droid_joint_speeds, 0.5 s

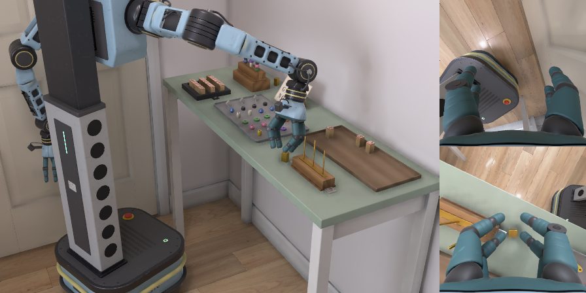R joints 61 111 -92 82 92 -81 -124, 142 -683 879, -37 -3 -93, -9 100 0, 23, tips 19 -20 131, 19 20 131, -19 20 131, -19 -20 131. L joints -47 22 -11 63 -153 15 43, -46 347 465, 0 0 -100, 70 71 0, 112, tips 19 66 131, 19 -66 131, -19 -66 131, -19 66 131. Torso joints 694. Base. Camera -991 -1531 1626, 63 62 -47, 69 -72 -1

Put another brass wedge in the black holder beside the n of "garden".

[-0.02, -0.06, -0.09, -0.05, 0.04, 0.11, 0.04, 0.79, 0.000, 0.000, 0.000, 0.000, 0.000, 0.000, 0.000, 0.000, 0.000, 0.000, 0.000, 0.000, 0.00, 0.00, 0.00, 0.00, 0.00, 0.00, 0.00, 0.00, 0.000, 0.000, 0.000, 0.000, 0.000, 0.000, 0.000, 0.000, 0.000, 0.000, 0.000, 0.000, 0.000, 0.000, 0.000, 0.000]
